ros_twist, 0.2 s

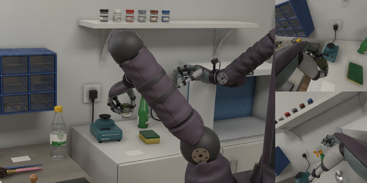R 635 -105 266, 51 79 -35, 86 -43 28, 114, tips 15 -24 137, 21 109 141, 4 109 141, -13 110 136, -28 111 118. L 587 167 170, 23 -32 -92, -81 -59 1, 29, tips 15 -17 139, 21 -61 141, 4 -62 141, -13 -55 136, -27 -58 121. Camera -903 948 626, 85 -48 -22, -48 -88 4

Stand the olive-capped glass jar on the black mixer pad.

right_twist: {linear: {x: 0.000, y: 0.000, z: 0.000}, angular: {x: 0.00, y: 0.00, z: 0.00}}
right_gripper: {position: 0.114}
right_thumb: {thumb_x: 0.000, thumb_y: 0.000, thumb_z: 0.000}
right_index: {index_x: 0.000, index_y: 0.000, index_z: 0.000}
right_middle: {middle_x: 0.000, middle_y: 0.000, middle_z: 0.000}
right_ring: {ring_x: 0.000, ring_y: 0.000, ring_z: 0.000}
right_little: {little_x: 0.000, little_y: 0.000, little_z: 0.000}
left_twist: {linear: {x: 0.222, y: 0.012, z: -0.013}, angular: {x: 0.03, y: -0.04, z: 0.34}}
left_gripper: {position: 0.014}
left_thumb: {thumb_x: 0.000, thumb_y: 0.000, thumb_z: 0.000}
left_index: {index_x: 0.000, index_y: 0.000, index_z: 0.000}
left_middle: {middle_x: 0.000, middle_y: 0.000, middle_z: 0.000}
left_ring: {ring_x: 0.000, ring_y: 0.000, ring_z: 0.000}
left_little: {little_x: 0.000, little_y: 0.000, little_z: 0.000}
